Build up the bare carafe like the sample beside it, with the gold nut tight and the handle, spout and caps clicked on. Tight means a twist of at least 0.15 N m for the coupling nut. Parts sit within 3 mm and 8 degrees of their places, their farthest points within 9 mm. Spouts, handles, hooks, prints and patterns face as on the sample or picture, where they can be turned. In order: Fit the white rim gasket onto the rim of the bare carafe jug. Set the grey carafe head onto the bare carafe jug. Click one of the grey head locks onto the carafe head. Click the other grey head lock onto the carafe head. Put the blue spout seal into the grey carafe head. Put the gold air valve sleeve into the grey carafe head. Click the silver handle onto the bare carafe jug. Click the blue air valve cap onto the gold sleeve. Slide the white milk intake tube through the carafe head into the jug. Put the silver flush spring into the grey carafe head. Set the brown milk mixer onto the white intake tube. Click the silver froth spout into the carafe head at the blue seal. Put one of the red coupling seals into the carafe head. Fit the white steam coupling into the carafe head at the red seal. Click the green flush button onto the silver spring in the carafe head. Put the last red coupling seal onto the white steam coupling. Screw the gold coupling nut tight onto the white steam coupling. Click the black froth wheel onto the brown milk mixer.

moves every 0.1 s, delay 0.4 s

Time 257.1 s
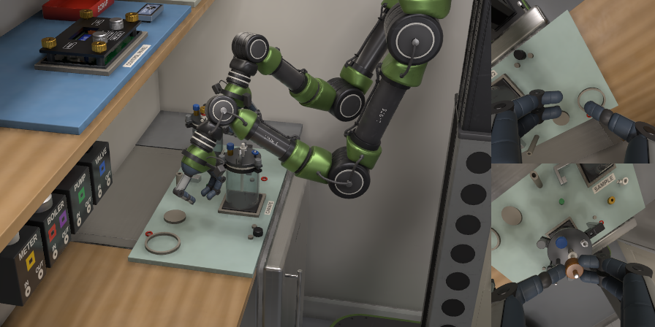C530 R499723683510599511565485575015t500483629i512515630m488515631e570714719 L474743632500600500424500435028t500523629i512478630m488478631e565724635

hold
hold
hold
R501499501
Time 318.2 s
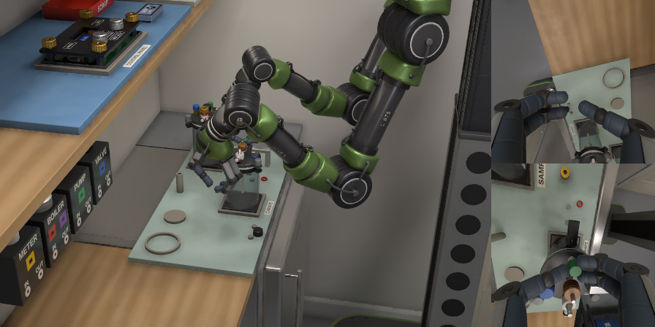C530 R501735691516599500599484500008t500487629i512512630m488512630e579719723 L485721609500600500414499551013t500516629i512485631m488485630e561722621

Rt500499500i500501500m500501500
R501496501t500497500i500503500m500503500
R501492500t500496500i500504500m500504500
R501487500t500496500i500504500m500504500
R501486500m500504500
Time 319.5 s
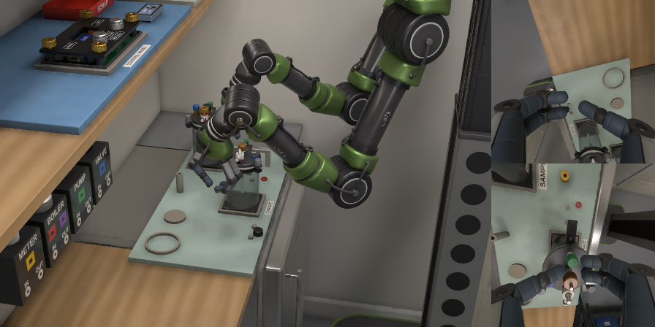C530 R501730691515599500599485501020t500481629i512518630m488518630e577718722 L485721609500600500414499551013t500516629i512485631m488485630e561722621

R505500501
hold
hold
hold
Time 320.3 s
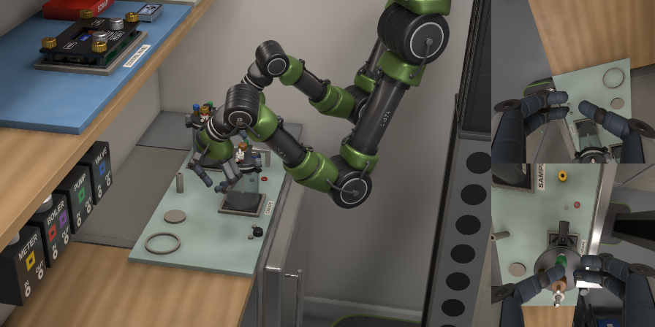C530 R506730691509600500600491501020t500481629i512518630m488518630e583721724 L485721609500600500414499551013t500516629i512485631m488485630e561722621

R501514501
R502517501t500498502
R503519501
R504518501t500494505
R504515500t500492507
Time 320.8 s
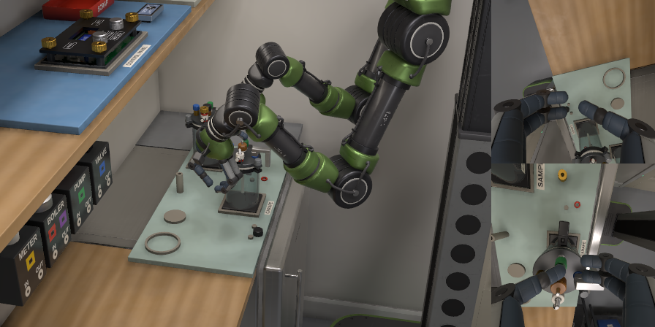C530 R506732691508600500600492501019t500482628i512518630m488518630e584721724 L485721609500600500414499551013t500516629i512485631m488485630e561722621

R505506500t500490509
R506496501t500489511
R506489501t500487512
R505486501t500488510
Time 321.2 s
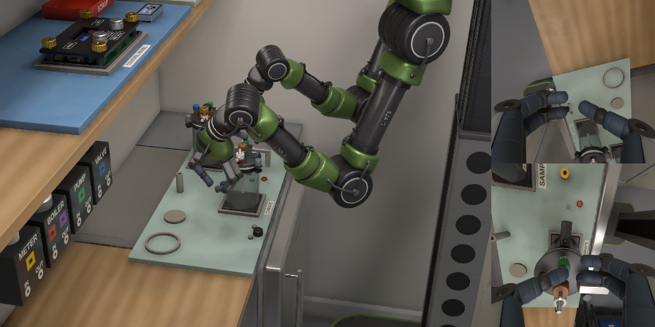C530 R505733691507600500600493500015t500486623i512518630m488518630e585722725 L485721609500600500414499551013t500516629i512485631m488485630e561722621

R503489501t500490507
hold
Rt500502498
Rt500507495
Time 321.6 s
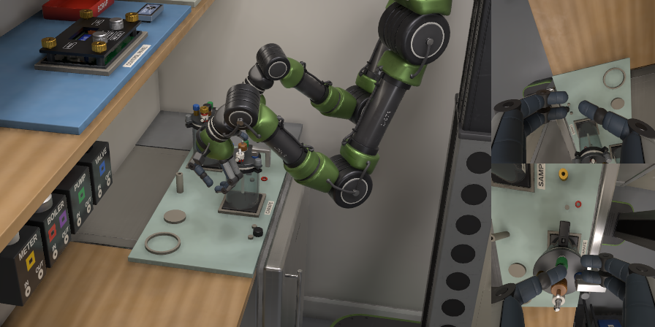C530 R506732691507600500600493500018t500483627i512518630m488518630e584722724 L485721609500600500414499551013t500516629i512485631m488485630e561722621

Rt500507494
hold
R502498503500501501500
R504496507500502502500
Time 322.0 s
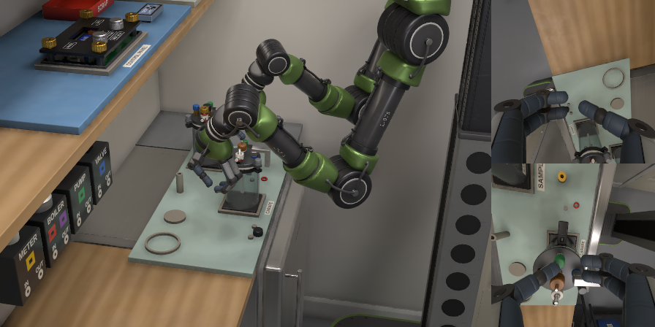C530 R506729691509600500600491501028t500473635i512518630m488518630e583721724 L485721609500600500414499551013t500516629i512485631m488485630e561722621

R508499518501506504500
R513508530502510506500
R516522540502514507500
R518536544502516508500
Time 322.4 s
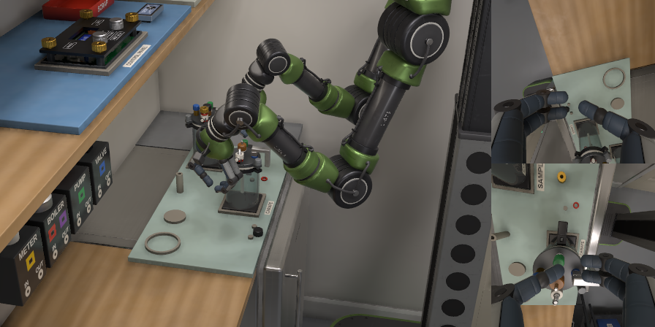C530 R507729691509600500600491500021t500480629i512518630m488518630e583721724 L485721609500600500414499551013t500516629i512485631m488485630e561722621

R517548542502516509500
R516556537503516509500
R513561531502515509500
R511564525502515509500
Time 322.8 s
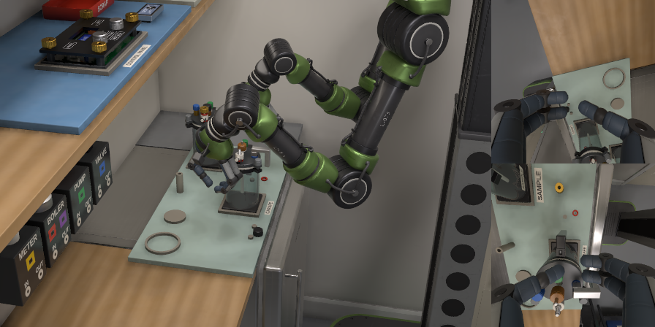C530 R509731699503600501600497491021t500480629i512518630m488518630e589724728 L485721609500600500414499551013t500516629i512485631m488485630e561722621

R509562520501513508500
R507556515501510506500
R505545510501506504500
R503532505
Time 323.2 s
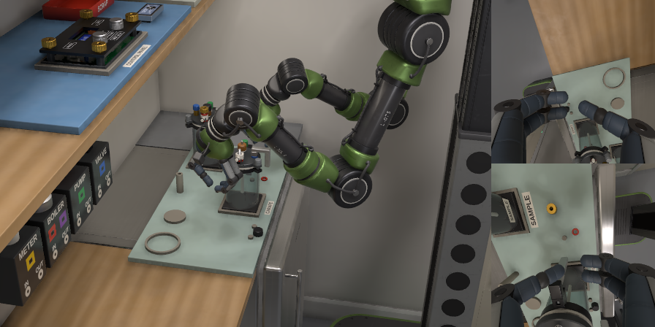C530 R514748711494600503596507473021t500480629i512518630m488518630e606728737 L485721609500600500414499551013t500516629i512485631m488485630e561722621

R502521502500502502500
R502512501
R502507501
hold
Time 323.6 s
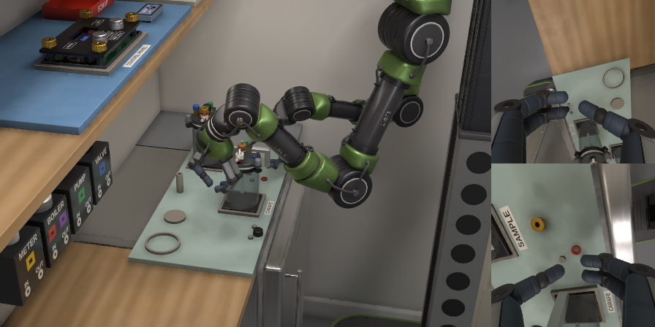C530 R516767717488599506591514462021t500480629i512518630m488518630e617729741 L485721609500600500414499551013t500516629i512485631m488485630e561722621

R501501500
hold
hold
hold
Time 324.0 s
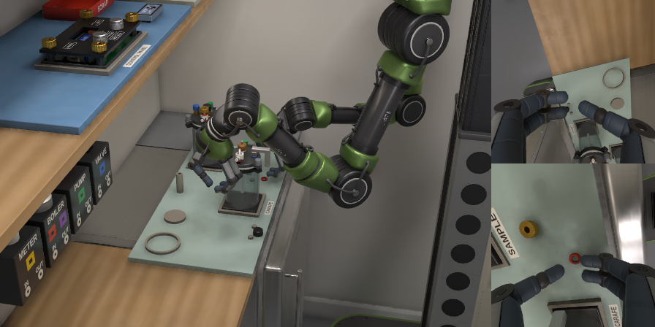C530 R516772717486599506590515460021t500480629i512518630m488518630e618728742 L485721609500600500414499551013t500516629i512485631m488485630e561722621

hold
R501502501
R501504501
R501506500
R501507500
R501507500
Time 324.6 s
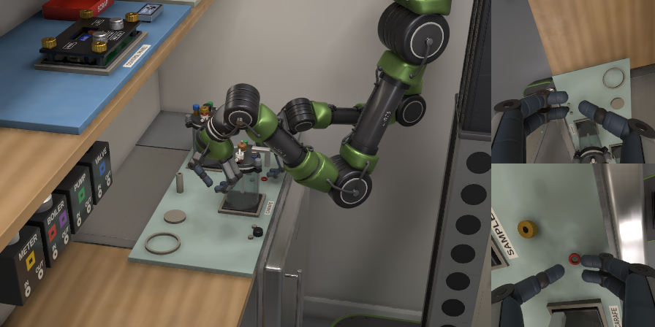C530 R516773717486599506590515460021t500480629i512518630m488518630e618729742 L485721609500600500414499551013t500516629i512485631m488485630e561722621

R501507500
R501507500
R501507500
R501507501
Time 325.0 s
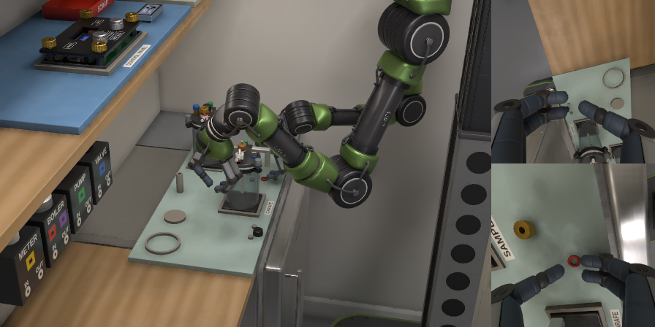C530 R516775717486599506590515460021t500480629i512518630m488518630e618728742 L485721609500600500414499551013t500516629i512485631m488485630e561722621

R501507501
R501507501
R501499501
R501499501i500501501m500501501
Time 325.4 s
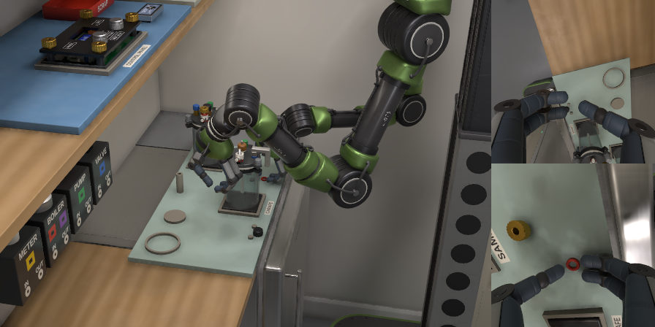C530 R516777717486599506590515460021t500480629i512518630m488518630e618728742 L485721609500600500414499551013t500516629i512485631m488485630e561722621

hold
Ri500501501m500501501
Rm500501501
hold
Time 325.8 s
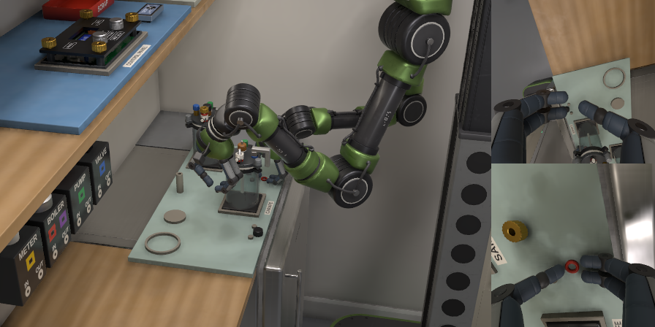C530 R516778717486599506590515460020t500480629i512518630m488518630e618728742 L485721609500600500414499551013t500516629i512485631m488485630e561722621

Rm500501501
R501500500
Ri500501501
R501501500
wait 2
Rt500505500i500496501m500496501
Ri500495500m500495500
hold
Rt500505500i500495500m500495500
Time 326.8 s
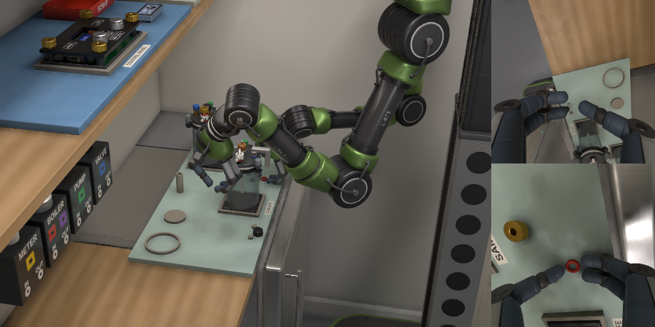C530 R516778717486599506590515460021t500480629i512518630m488518630e618728742 L485721609500600500414499551013t500516629i512485631m488485630e561722621

Rt500505500i500495500m500495500
Rt500499500i500495500m500495500
Rt500498500i500500499m500495500
Rm500494500
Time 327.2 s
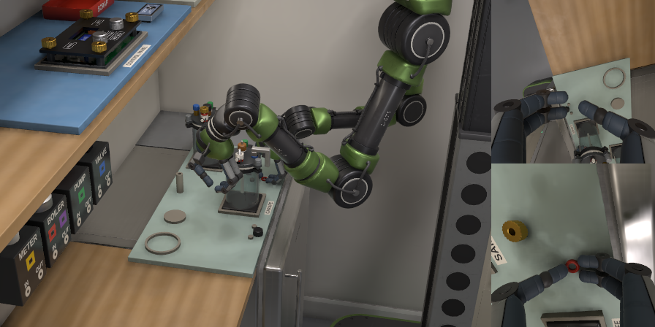C530 R516778717486599506590515460012t500485629i512514630m488514630e618728742 L485721609500600500414499551013t500516629i512485631m488485630e561722621

Ri500501500m500495500
Rt500501499i500499500m500500499
Rt500503498i500497499m500499498
Rt500504498
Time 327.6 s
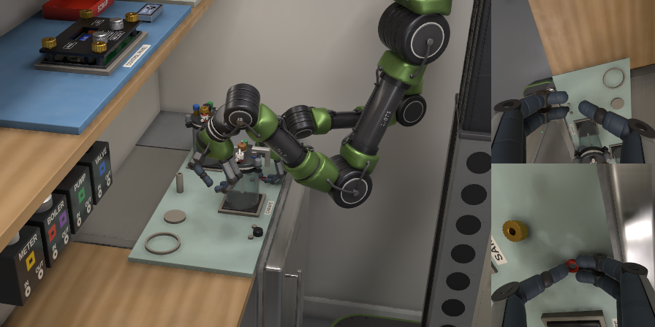C530 R516778717486599506590515460009t500485629i512512631m488510631e618728742 L485721609500600500414499551013t500516629i512485631m488485630e561722621

Rt500503499
R501499501
R501498501
R501496501i500497499
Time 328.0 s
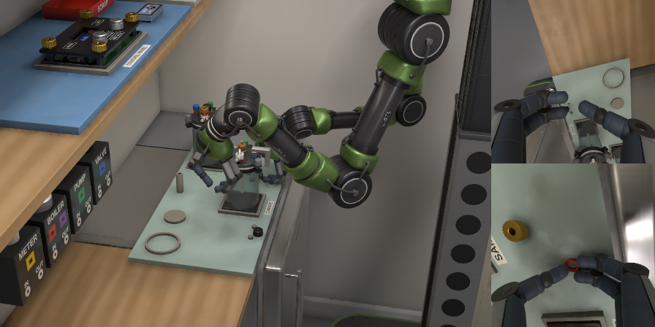C530 R516778717486599506590515460007t500485629i512512630m488507630e618728742 L485721609500600500414499551013t500516629i512485631m488485630e561722621

R501495500
R501494500
R501494500
hold
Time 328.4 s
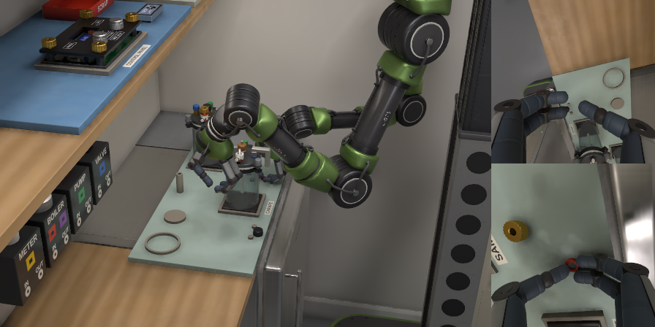C530 R516778717486599506590515460006t500486628i512512630m488507630e618728742 L485721609500600500414499551013t500516629i512485631m488485630e561722621

hold
hold
hold
R501502501
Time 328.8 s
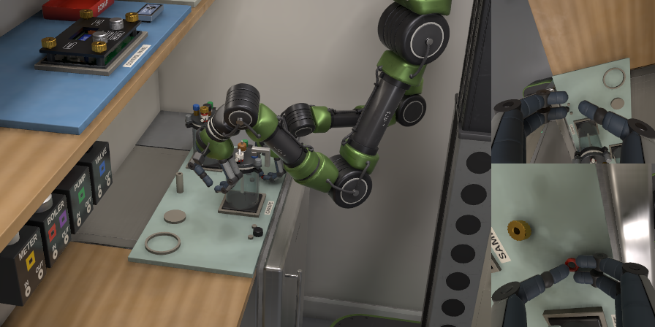C530 R516776717486599506590515460006t500486629i512512630m488507630e618728742 L485721609500600500414499551013t500516629i512485631m488485630e561722621

R501504501
R501505501
R501504500
hold
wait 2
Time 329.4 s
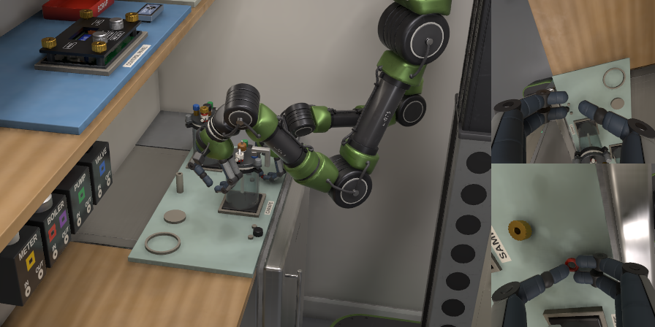C530 R516777717486599506590515460006t500486629i512512630m488507630e618728742 L485721609500600500414499551013t500516629i512485631m488485630e561722621

Ri500498499
Rt500501500i500499500
Rt500499500i500501500m500501500
Rt500498500i500502500m500503500
Rt500496500i500504500m500504500
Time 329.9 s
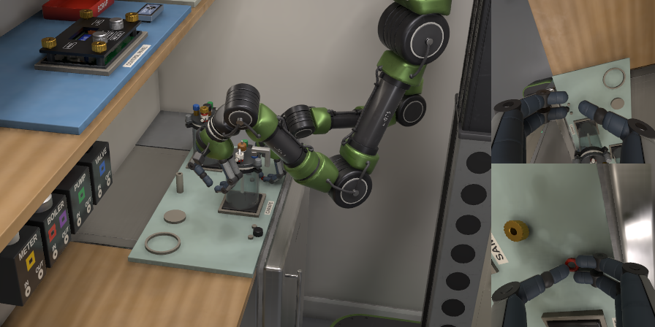C530 R516778717486599506590515460006t500486629i512512630m488507630e618728742 L485721609500600500414499551013t500516629i512485631m488485630e561722621

Rt500497500m500508500
Ri500503500m500507501
Rt500499501
R501500501
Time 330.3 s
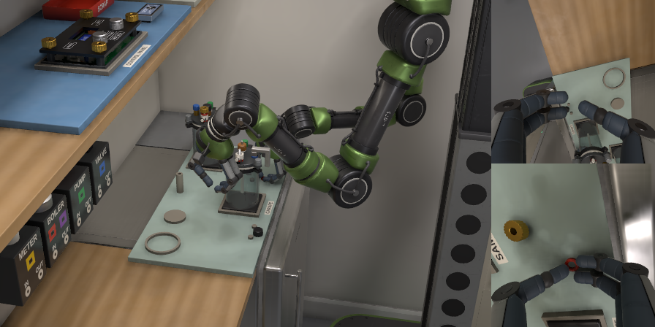C530 R516778717486599506590515460007t500486629i512513630m488508630e618728742 L485721609500600500414499551013t500516629i512485631m488485630e561722621

R501500502
R501500503
R501499503
hold
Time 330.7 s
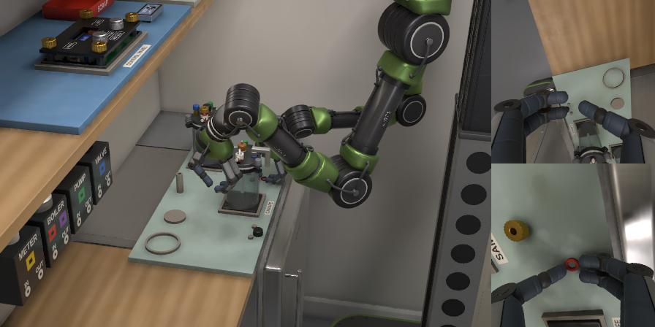C530 R516778717486599506590515460016t500483629i512516631m488515630e618728742 L485721609500600500414499551013t500516629i512485631m488485630e561722621

hold
hold
R502500502
R502501502
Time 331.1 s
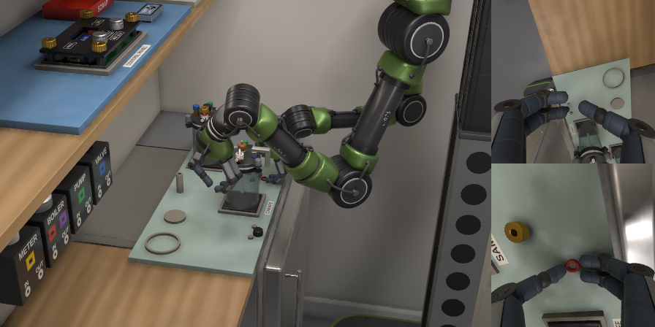C530 R516778718486599506590515460017t500482630i512516631m488516630e619728742 L485721609500600500414499551013t500516629i512485631m488485630e561722621

hold
hold
hold
R501500501t500505500i500495500m500495500
hold
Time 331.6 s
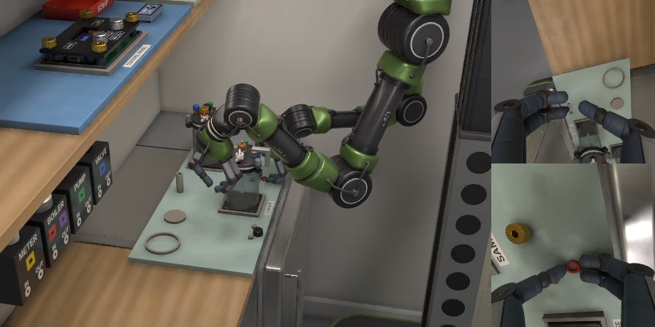C530 R516778718486599506590515460017t500482630i512516631m488516630e619728742 L485721609500600500414499551013t500516629i512485631m488485630e561722621

Rt500505500
Rt500501500i500495500m500500501
Ri500495500
Ri500495500m500500499
Ri500495500
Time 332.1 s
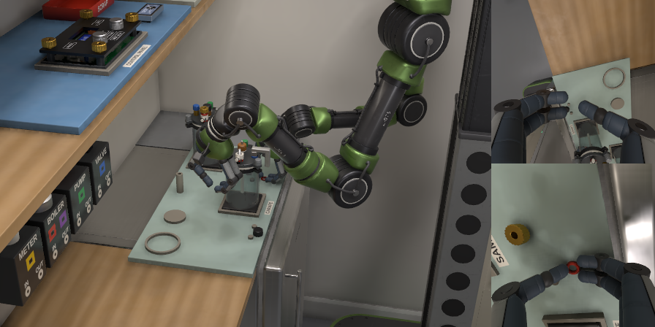C530 R516778718486599506590515460010t500486630i512513630m488513631e619728742 L485721609500600500414499551013t500516629i512485631m488485630e561722621

Rt500502499i500500499m500499499
Rt500504498i500500499m500497499
hold
hold
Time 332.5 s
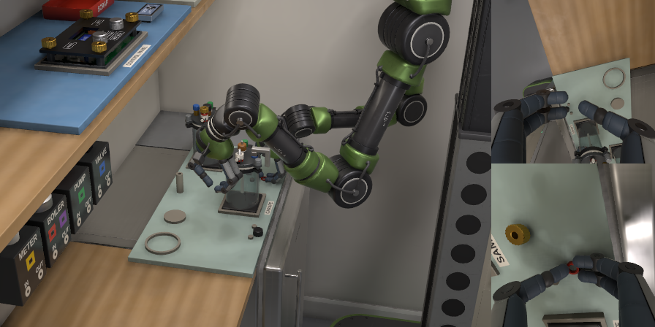C530 R516778718486599506590515460007t500486630i512508630m488513631e619728742 L485721609500600500414499551013t500516629i512485631m488485630e561722621

R501499500i500499500m500496499
R501497500
R501496501
R501495501t500502499
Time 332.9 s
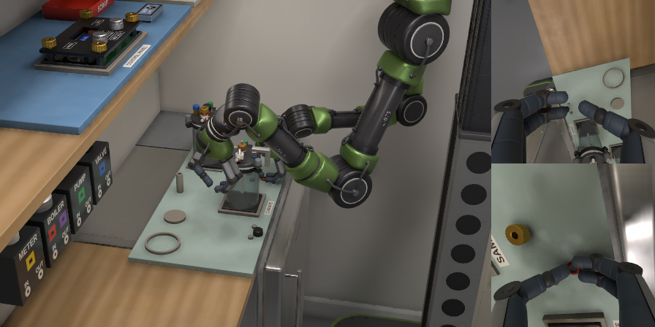C530 R516778718486599506590515460006t500488629i512507630m488513631e619728742 L485721609500600500414499551013t500516629i512485631m488485630e561722621

R501494501m500496498
R501495500t500503499
R501496500i500499499
Rm500495497
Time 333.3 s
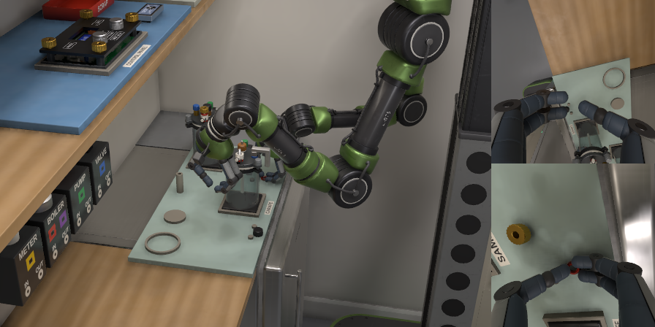C530 R516777718486599506590515460005t500487629i512507630m488513631e619728742 L485721609500600500414499551013t500516629i512485631m488485630e561722621

hold
Rt500504498
hold
R501500501t500502499i500501501m500497499
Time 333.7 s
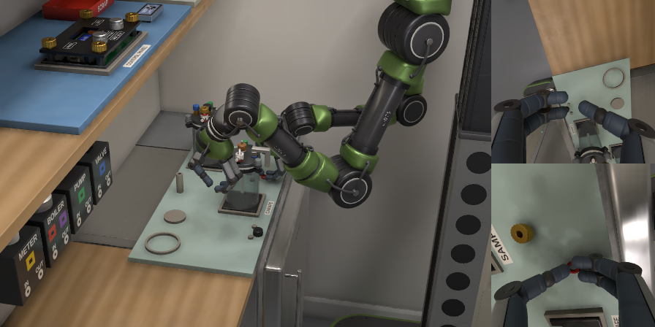C530 R516776718486599506590515460005t500488629i512507630m488513631e619728742 L485721609500600500414499551013t500516629i512485631m488485630e561722621

R501503501
R501505501
R501506500m500496498
R501505500
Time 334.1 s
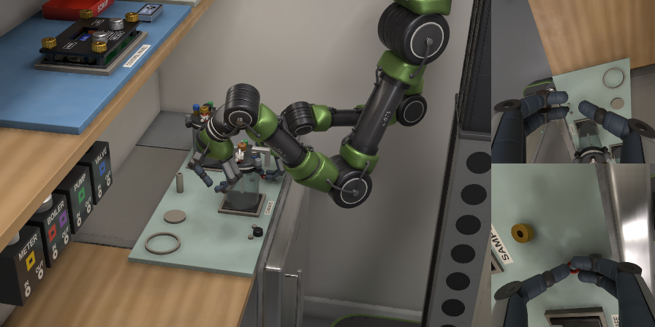C530 R516776718486599506590515460005t500487630i512506629m488513631e619728742 L485721609500600500414499551013t500516629i512485631m488485630e561722621

hold
hold
hold
R501501501t500501499m500498499
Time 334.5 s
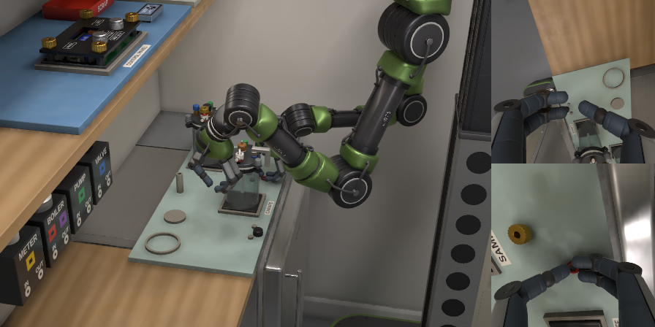C530 R516777718486599506590515460005t500487630i512507630m488513631e619728742 L485721609500600500414499551013t500516629i512485631m488485630e561722621

Rt500501500m500500501
Rt500498500i500502500m500502500
Rt500497500i500503500m500503500
Rt500495501i500504500m500504500
Rt500496501
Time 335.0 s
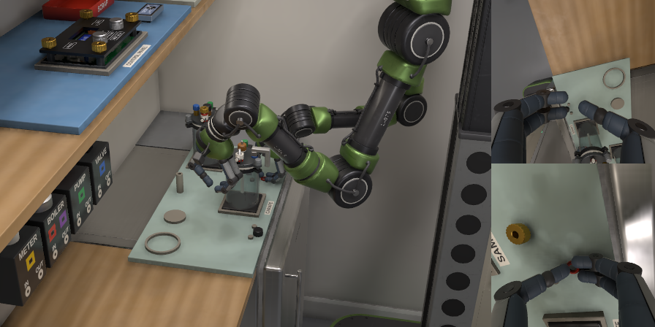C530 R516778718486599506590515460006t500487630i512507630m488513631e619728742 L485721609500600500414499551013t500516629i512485631m488485630e561722621

Rt500497500m500503500
Rt500498500m500503500
Rt500499500m500504501
R501500499t500501500
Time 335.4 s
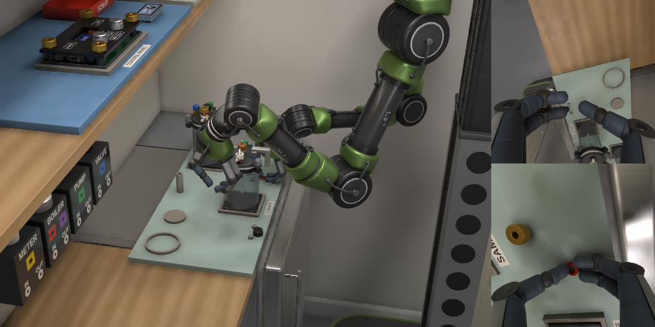C530 R516778718486599506590515460010t500485629i512509630m488515631e619728742 L485721609500600500414499551013t500516629i512485631m488485630e561722621

hold
R501502499m500503501
hold
R501502500
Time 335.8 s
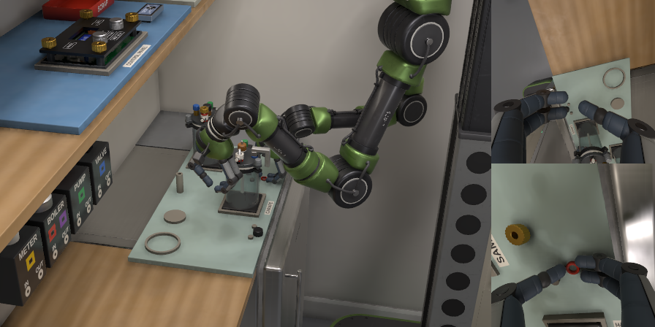C530 R516778718486599506590515460015t500482630i512511630m488517630e619728742 L485721609500600500414499551013t500516629i512485631m488485630e561722621

Rm500503502
hold
Rm500504503
hold
Rt500498500i500506500m500506503
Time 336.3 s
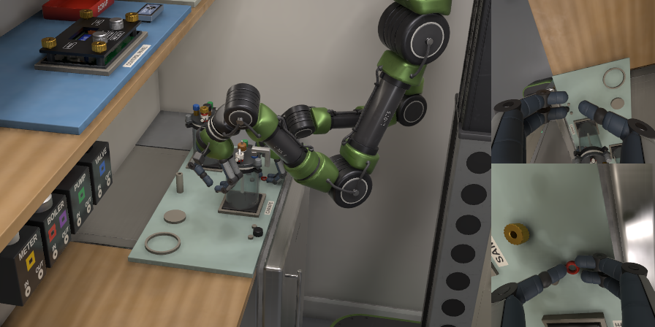C530 R516778718486599506590515460014t500483630i512511630m488517629e619728742 L485721609500600500414499551013t500516629i512485631m488485630e561722621

R501500500
R501499500m500507504
R501498500i500504501
Ri500502501
Rm500506503
hold
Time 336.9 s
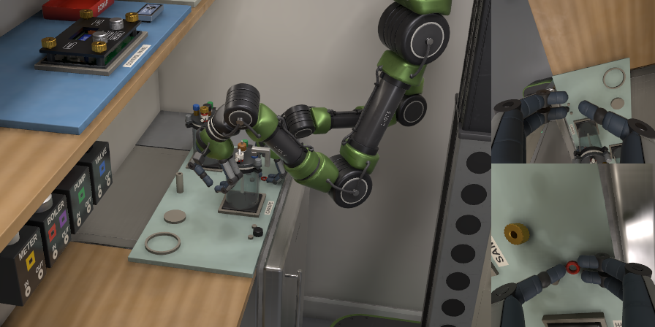C530 R516778718486599506590515460018t500482630i512515630m488518630e619728742 L485721609500600500414499551013t500516629i512485631m488485630e561722621

hold
R501500500
R501499500
Rm500504501
Rm500503501
hold
Rm500501500
hold
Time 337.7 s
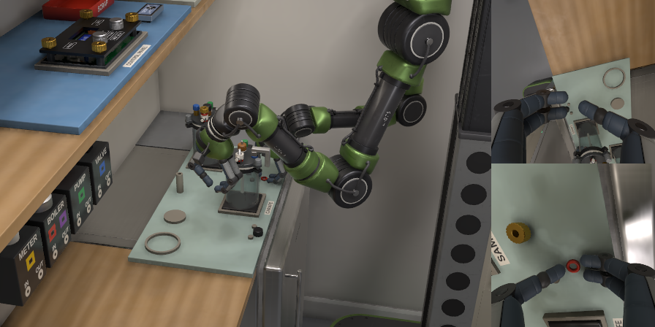C530 R516778718486599506590515460021t500481630i512518631m488521632e619728742 L485721609500600500414499551013t500516629i512485631m488485630e561722621

Rm500500499
R501499500t500504500i500497500m500494499
hold
Rt500503500
Rt500501499m500499499
R501501500t500500499m500498500
R501503501t500500499m500498500
R501504501t500500501
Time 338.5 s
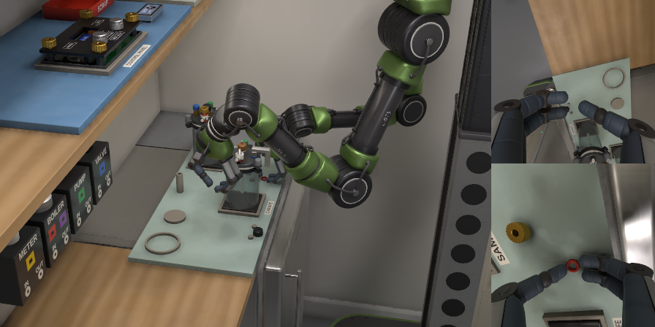C530 R516777718486599506590515460016t500484630i512516631m488518631e619728742 L485721609500600500414499551013t500516629i512485631m488485630e561722621

Rt500500501
hold
hold
Ri500496500m500496500
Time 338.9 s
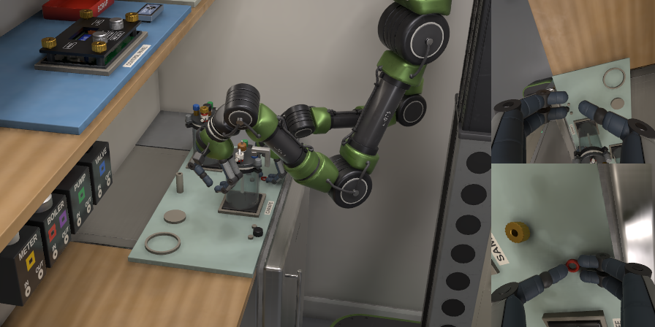C530 R516778718486599506590515460013t500485629i512515631m488515631e619728742 L485721609500600500414499551013t500516629i512485631m488485630e561722621

Ri500495500m500495500
hold
Ri500495501m500495501
Ri500500501m500501500
Rt500503498i500499499m500500499
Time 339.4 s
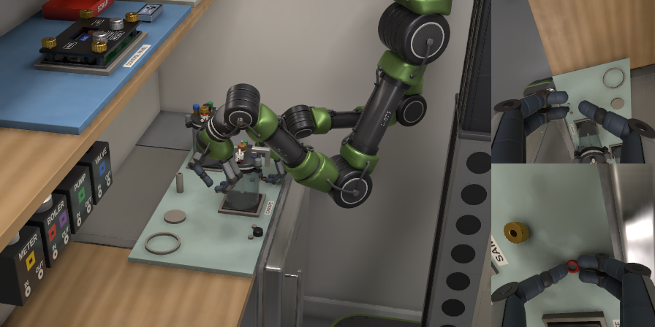C530 R516778718486599506590515460012t500485630i512513630m488513630e619728742 L485721609500600500414499551013t500516629i512485631m488485630e561722621

Rt500505497i500499498m500499498
R501500501t500504498
R501499500i500497499
R502497500t500503499m500498499
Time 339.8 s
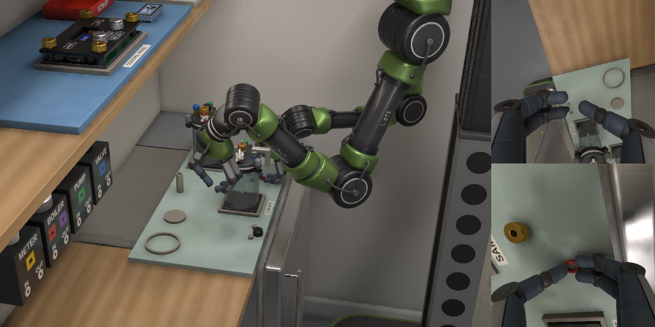C530 R516778718486599506590515460009t500484630i512510631m488510631e619728742 L485721609500600500414499551013t500516629i512485631m488485630e561722621

R502496500m500497499
R501495500
R501494501i500497498
Rt500504498
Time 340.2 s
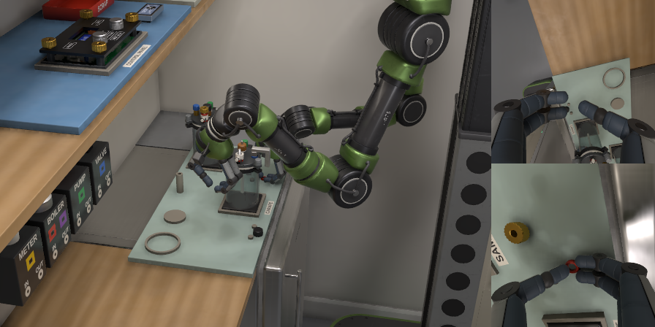C530 R516778718486599506590515460007t500487628i512511630m488510630e619728742 L485721609500600500414499551013t500516629i512485631m488485630e561722621

hold
hold
R501499500
hold
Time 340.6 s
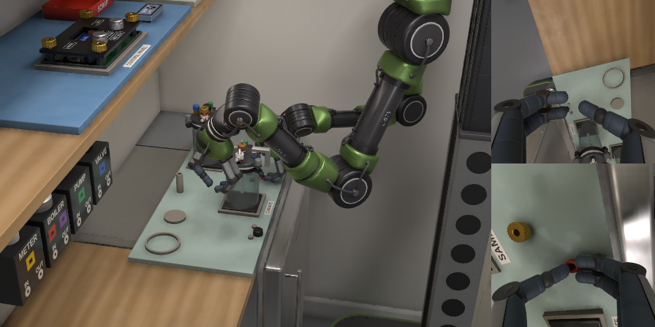C530 R516777718486599506590515460006t500487629i512510630m488510630e619728742 L485721609500600500414499551013t500516629i512485631m488485630e561722621

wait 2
R501488500
R501475498t500503499
R501456494500499500500m500498500
R501443488i500498499
R500434480500498500500
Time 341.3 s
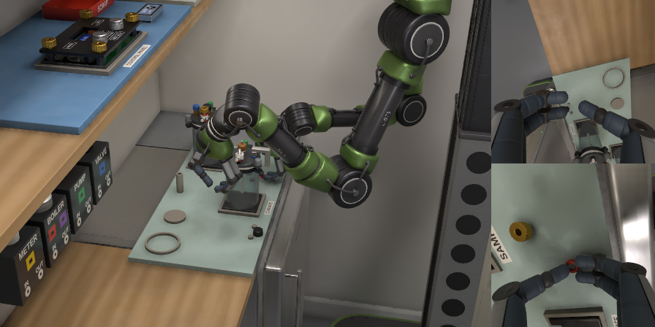C530 R516776718486599506590515460006t500487629i512510630m488510630e619728742 L485721609500600500414499551013t500516629i512485631m488485630e561722621

R499432474500498500500m500499499
R496433468500497500500
R492436463500497500500
R486441457500497500500
